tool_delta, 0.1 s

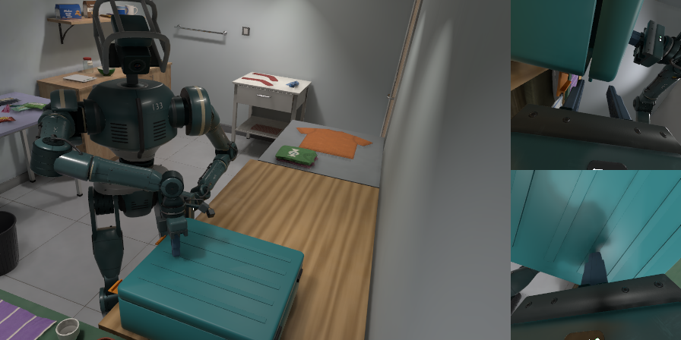R -166 702 847, 7 99 -13, 42 -14 -90, 0. L -216 730 1023, -34 3 -94, -1 -100 -3, 42. Base. Camera 1646, 4 45 89, 100 -9 0

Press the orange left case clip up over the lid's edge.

R500500507500500500500 L501500500500500500500
